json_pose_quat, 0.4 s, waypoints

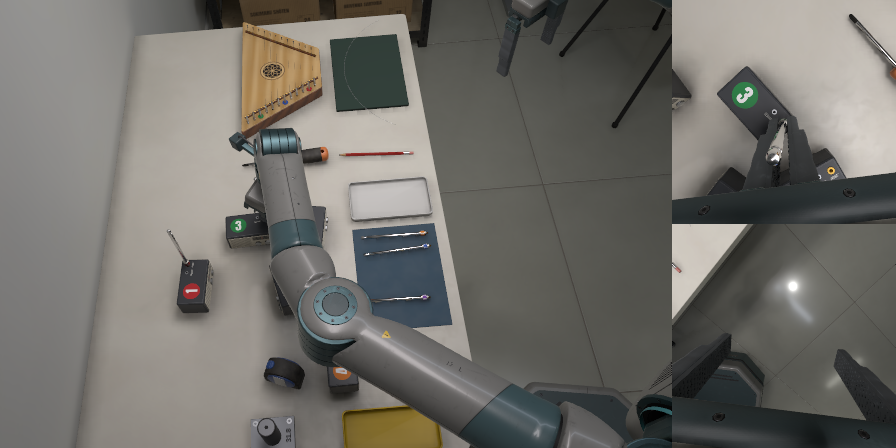R 721 -334 212, 0 0 -100, 0 -100 0, 128. L 847 277 71, 22 9 -97, 39 -92 0, 9. Camera 228 550 1126, 41 -30 -86, -64 -77 -4
{"right": {"position": [0.721, -0.334, 0.212], "rotation": [0.000, -1.000, 0.000, 0.001], "gripper": 0.128}, "left": {"position": [0.847, 0.277, 0.071], "rotation": [0.023, -0.972, -0.200, -0.119], "gripper": 0.009}}

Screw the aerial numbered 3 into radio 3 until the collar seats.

{"left": {"position": [0.845, 0.282, 0.067], "rotation": [-0.012, -0.989, 0.087, -0.115], "gripper": 0.000}}
